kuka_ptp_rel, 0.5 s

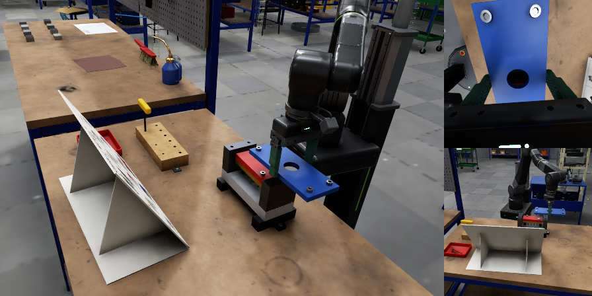R joints -50 35 70 0 74 -48, 457 380 188, 0 1 -100, 99 14 0, 90. Torso joints 457. Base. Camera 881 934 624, -35 -79 -51, -93 37 6

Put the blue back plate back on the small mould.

PTP_REL {A1 8.51, A2 -5.62, A3 9.03, A4 -0.02, A5 -3.31, A6 -8.53}
GRIP(80.0)
